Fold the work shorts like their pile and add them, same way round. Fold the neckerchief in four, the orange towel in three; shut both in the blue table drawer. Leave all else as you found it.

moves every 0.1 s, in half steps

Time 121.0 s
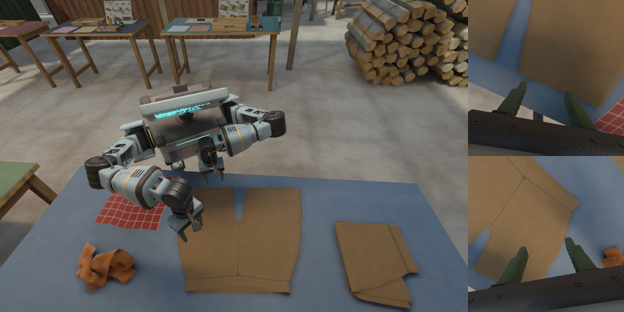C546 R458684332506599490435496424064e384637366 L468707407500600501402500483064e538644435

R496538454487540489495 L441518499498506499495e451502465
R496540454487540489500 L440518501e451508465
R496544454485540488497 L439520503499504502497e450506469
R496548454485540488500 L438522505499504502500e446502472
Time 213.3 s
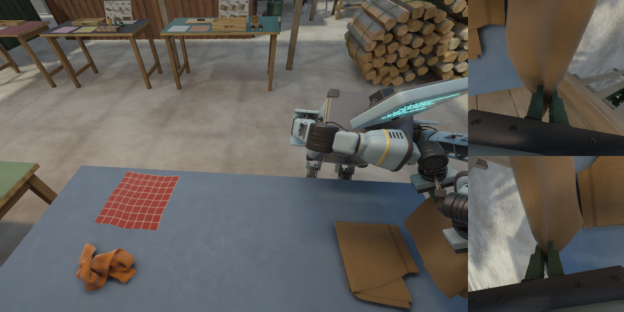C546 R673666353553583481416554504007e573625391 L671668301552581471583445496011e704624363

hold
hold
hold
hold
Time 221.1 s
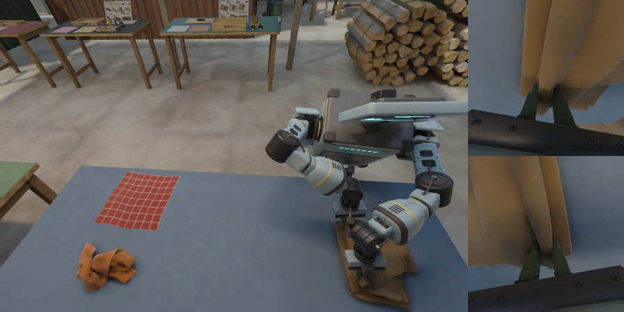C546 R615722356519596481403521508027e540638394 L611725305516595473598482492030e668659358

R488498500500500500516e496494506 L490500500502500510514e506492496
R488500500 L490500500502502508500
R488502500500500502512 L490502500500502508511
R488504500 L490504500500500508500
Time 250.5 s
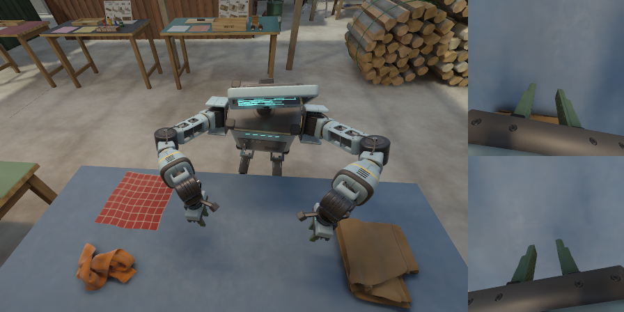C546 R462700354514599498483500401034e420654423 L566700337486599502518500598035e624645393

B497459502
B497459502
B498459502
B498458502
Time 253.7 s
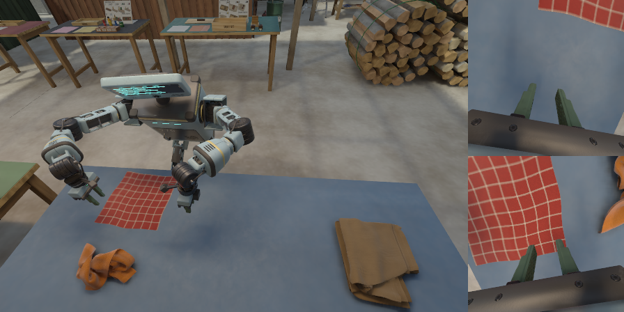C546 R342700379514599498488500401034e298654447 L447700367486599502513500599035e503645426

B498476501
B499477501
B499478501
B499479501
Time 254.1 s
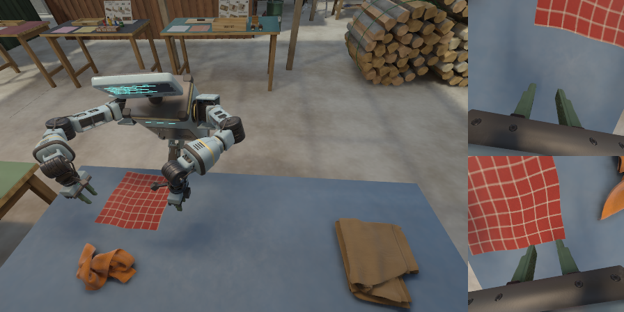C546 R334700381514599498488500401034e288654448 L439700369486599501513500599035e493645428

B498480501
B498481501
B499483501
B499484501
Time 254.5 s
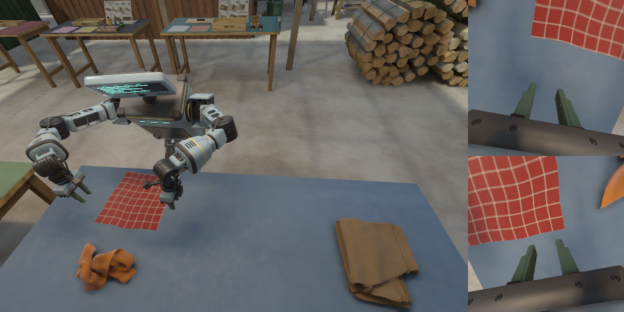C546 R325700383514599498488500401034e280654450 L430700371486599501513500599035e485645430

B499485501
B499487501
B499488500
B500489500
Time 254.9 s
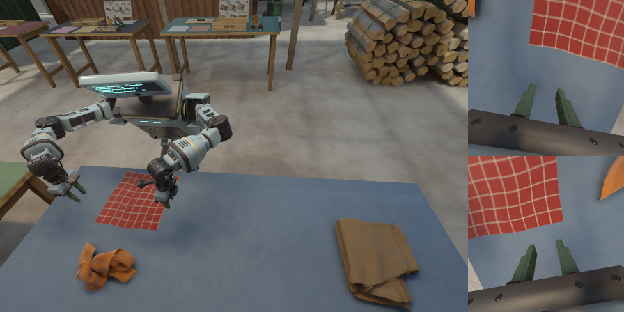C546 R320700384514599498489500401034e274654451 L425700372486599501512500599035e480645431

B500490500
B499492501
B499494501
B500495500
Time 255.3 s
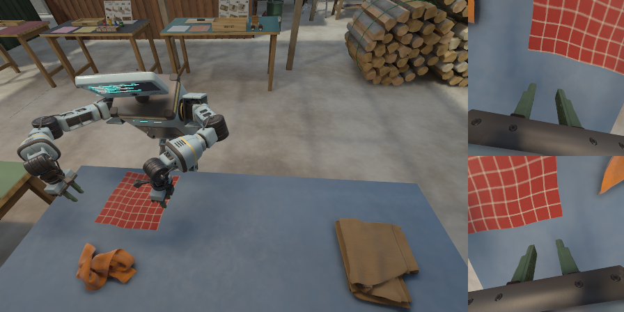C546 R316700384514599498489500401034e271654451 L421700373486599501512500599035e476645432

B500496500
B500497500
hold
hold
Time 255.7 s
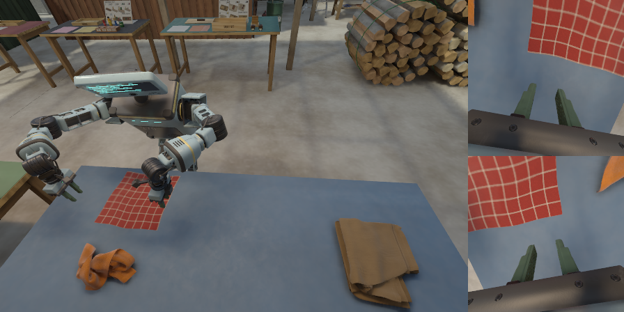C546 R315700384514599498489500401034e270654451 L420700373486599501512500599035e475645432

hold
hold
hold
E499501
E490503
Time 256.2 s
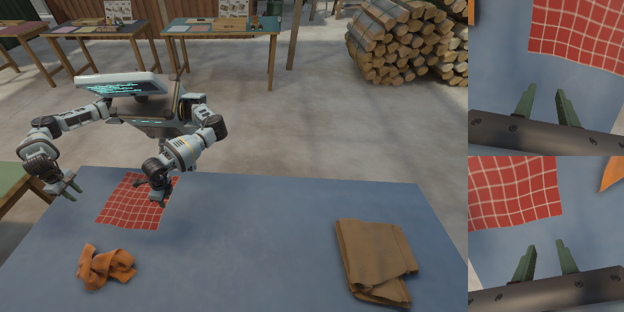C546 R315700384514599498489500401034e270654451 L420700373486599501512500599035e475645432

E481506
E479507
hold
hold
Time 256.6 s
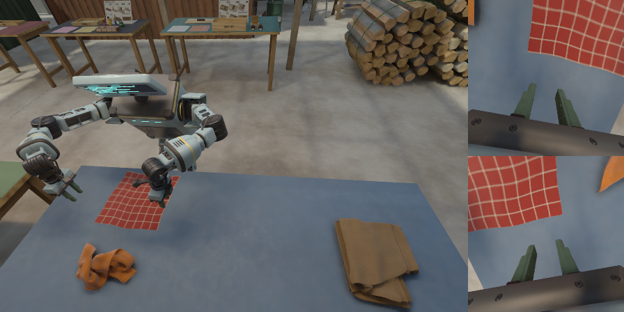C546 R315700384514599498489500401034e270654451 L420700373486599501512500599035e475645432

hold
hold
hold
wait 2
R504508496500500502500 L492510496500500498500
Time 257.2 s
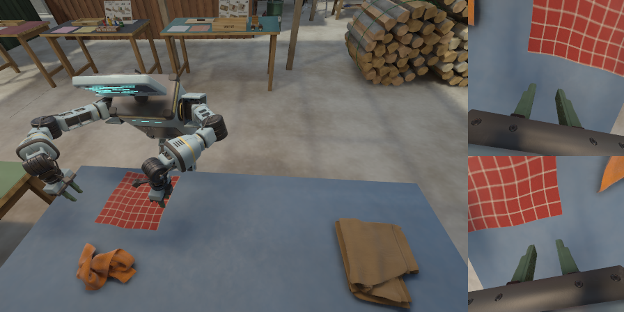C546 R315700384514599498489500401034e270654451 L420700373486599501512500599035e475645432

R510518490 L482520490
R516530486500502504500 L472532484500502496500
R520538482500502506500 L468542481498502494500
R522542480500502508500 L464548483498500492500
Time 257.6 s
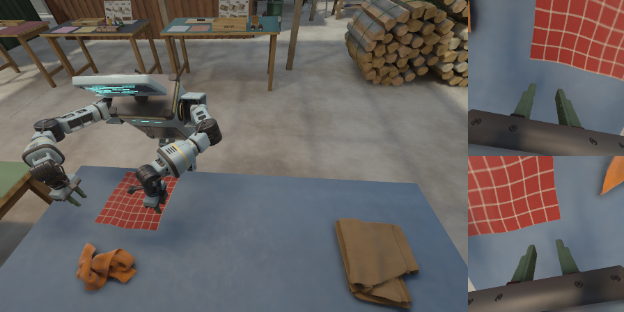C546 R319707381510599499488500401034e274656448 L413708370490599501513500599035e469648429

R522544482500502508500 L466548485500500494500
R522546484500500506500 L466550485500502494500e456514485
R522546484500500506500 L468552487498502494500e458516485
R522548486500502508500 L470552488498502494500
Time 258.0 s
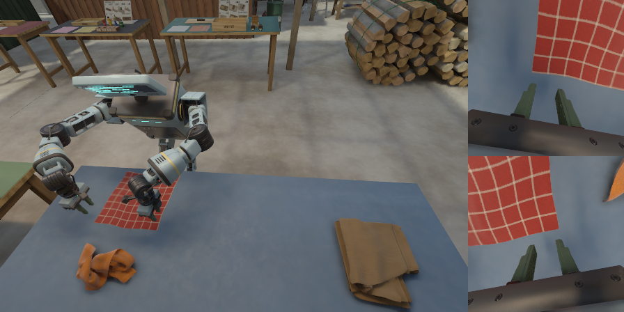C546 R324717377505600499487500401034e281660444 L406719367495600501514500599035e459652425

R522548488500502506500 L474552490498500494500
R522552488500500506500 L474556492498500494500
R520550488500500506500 L474554494500500496500
R518542492 L482544494500500496500
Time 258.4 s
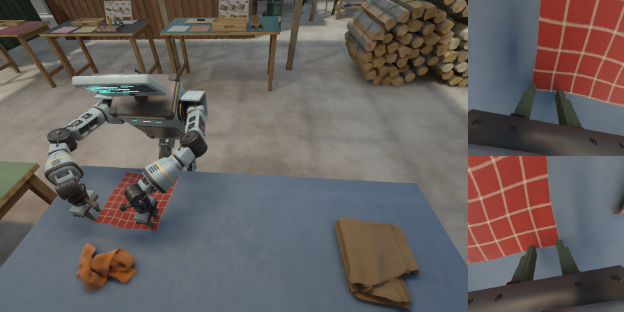C546 R328728375501600500486500401034e288665441 L401731365499600501514499599035e451659422

R512530496500500502500 L488532496
R506516498 L494516500
L498504500
R500500500
hold
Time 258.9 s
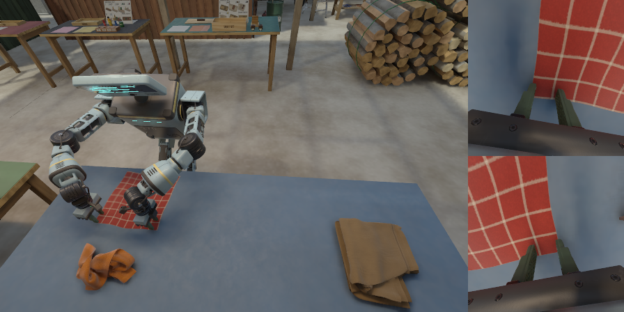C546 R329731374500600500486500401034e291668440 L400734365500600500514500599035e449661421

hold
R500504500 L500504500
R500506500 L500506500
R500508500 L500508500
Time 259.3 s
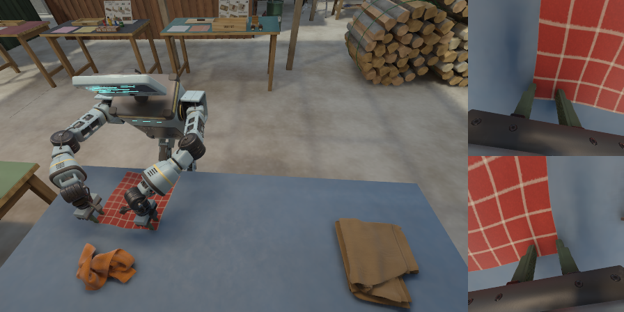C546 R329732374500600500486500401034e291668440 L400735365500600500514500599035e449662421

R500508500 L500508500
R500508500 L500508500
R500508500 L500508500
R500508500 L500508500
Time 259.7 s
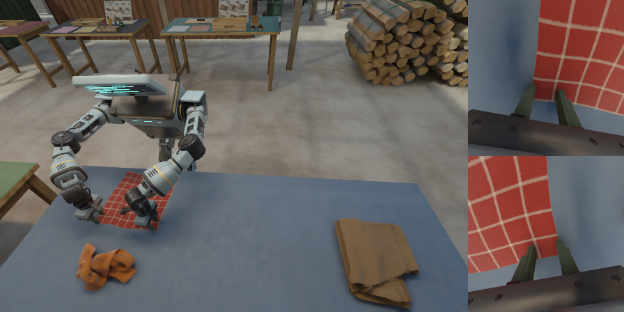C546 R329733374500600500486500401034e291669440 L400736365500600500514500599035e449662421

R500508500 L500510500
R500510500
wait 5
R500510500504500500500 L500508500502500498500
L500508500504500498500
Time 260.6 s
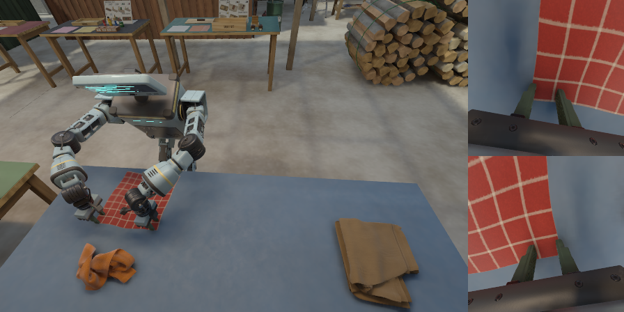C546 R329733374500600500486500401034e291669439 L400736365500600501514499599035e448663421

hold
R500510502502500500490 L500510502502500500490
R500510504502500500490 L500510504502500500494
R502510506 L502510508502500498496
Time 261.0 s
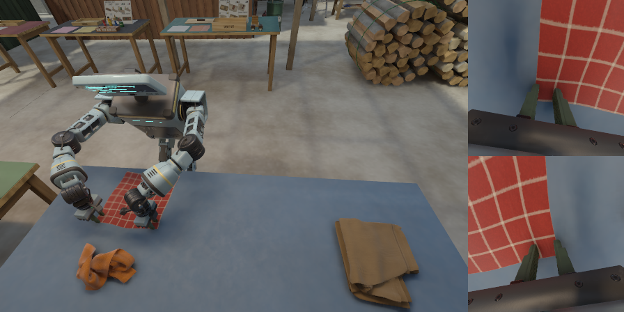C546 R329733374500600501486501401024e291669439 L400736365500600502514498599028e448663421

R500508508502500500497 L502510508
R500508510502500500490 L502510508502500500490
R500510510 L502510508
R500510508502500500495 L502508510502500500497
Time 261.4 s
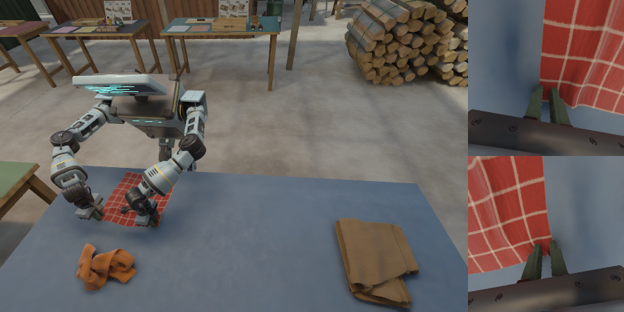C546 R330733376500600500486501401015e289669440 L400736366500600502514499599013e449663421

R500510508 L502510510
R500508508502500500497 L502510508502500498496
R500508508 L504510508
R500510508 L504510508502502498495
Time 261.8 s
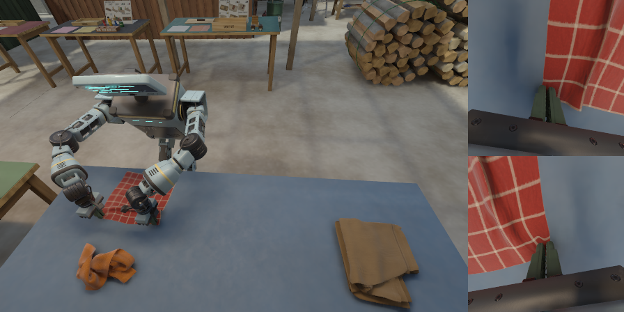C546 R330733377501600501486501401004e288669440 L400736368500600502514498599004e451662421

R500510508502500502495 L504510508
hold
R498508502
R498508502502500500500
hold
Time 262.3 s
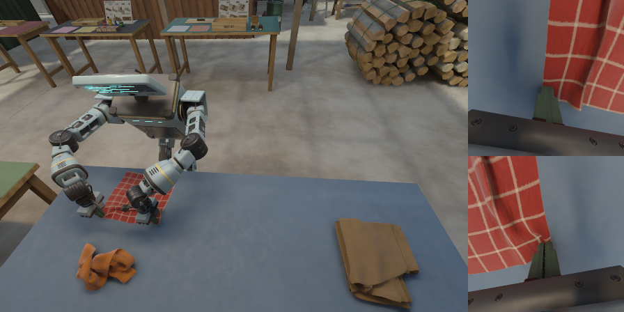C546 R330733378501600501486501401001e288668441 L400736369500600502514498599000e451662422

hold
L502508498
L502508490500498498500
L500506482
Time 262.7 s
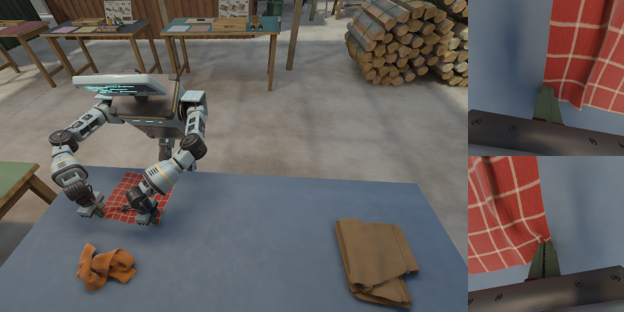C546 R330733378501600501486501401001e288668441 L400736368500600502514498599000e450662421

L500506478
L498506476
L498506476
L498506480
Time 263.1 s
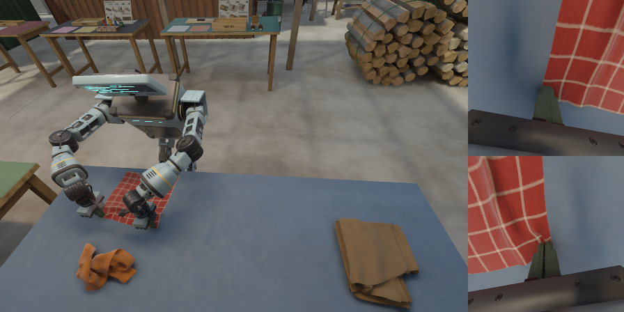C546 R330733378501600501486501401001e288668441 L399736363500600502514498599000e446664421

L500504486
L500504490
hold
hold
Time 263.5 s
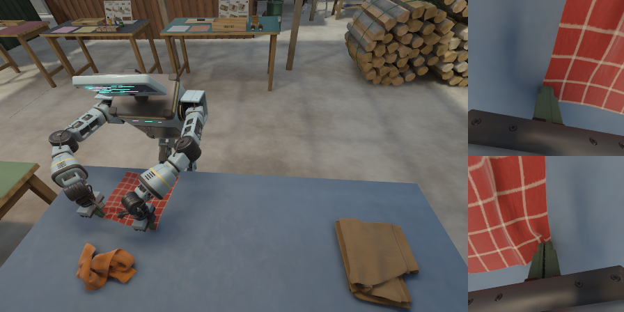C546 R330733378501600501486501401001e288668441 L399736361500600502514498599000e443665421

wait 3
L502500498
L502496500498500500524
L502496508
L502496518500502500540
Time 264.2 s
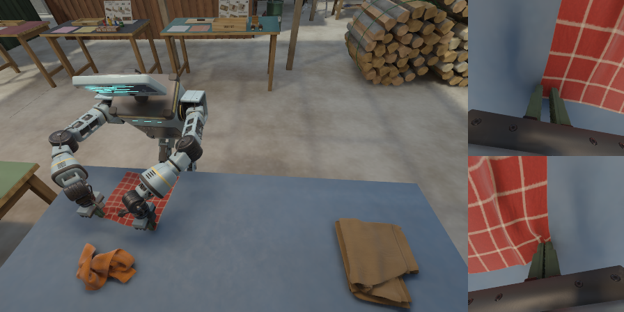C546 R330733378501600501486501401001e288668441 L399735363500600501514499599021e445664421

L504500524500502500535
L504502524500500500500
L504506516
L502506506
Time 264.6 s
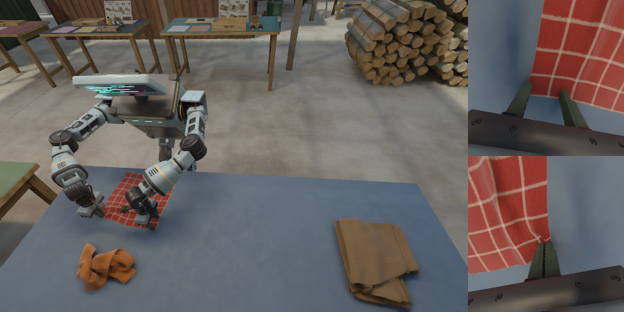C546 R330733378501600501486501401001e288668441 L400736367500600501514499599049e450663421

hold
L500502500
hold
hold
L500504500
L500508500
hold
L500510500
hold
L500512500
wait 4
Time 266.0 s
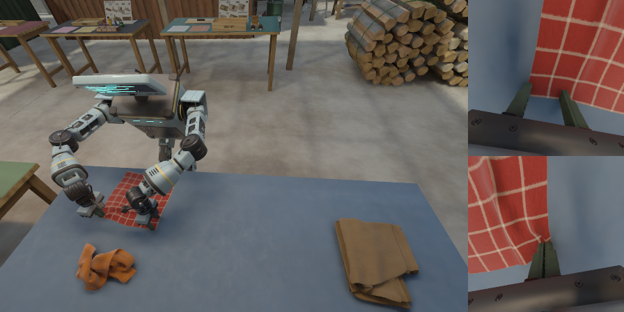C546 R330733378501600501486501401001e288668441 L400736367500600501514499599049e450663421

L500510500500500498490
L500510500500500498490
L500512500
L500512500500500500503
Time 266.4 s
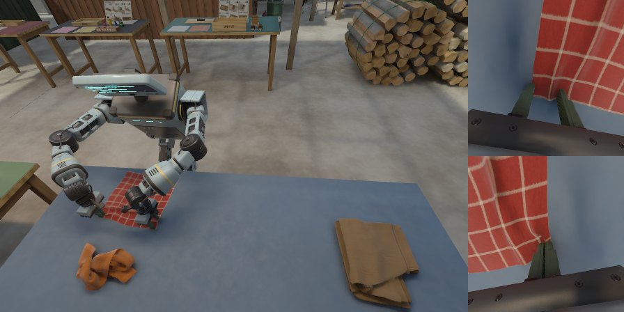C546 R330733378501600501486501401001e288668441 L400736367501600501514499599039e450663421

L500512500500500500496
L500510500
hold
L500512498
L500512498500500498492
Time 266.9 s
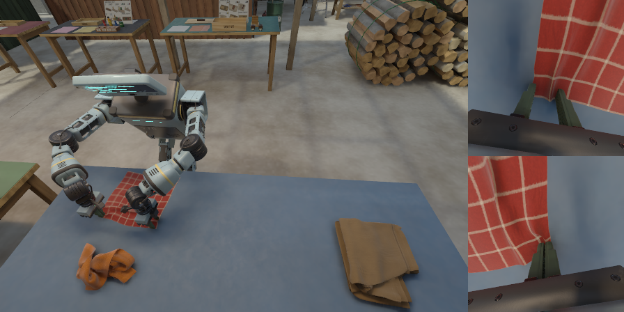C546 R330733378501600501486501401001e288668441 L400736367500600501514499599035e450663421

hold
L502512500500500500503
hold
L500510500502500498490
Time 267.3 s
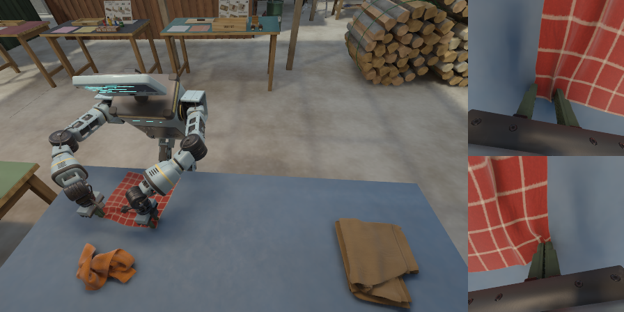C546 R330733378501600501486501401001e288668441 L400736367500600501514500599030e451663421

L500512500502500498490
hold
L502512500500500500504
L502512500500500500497
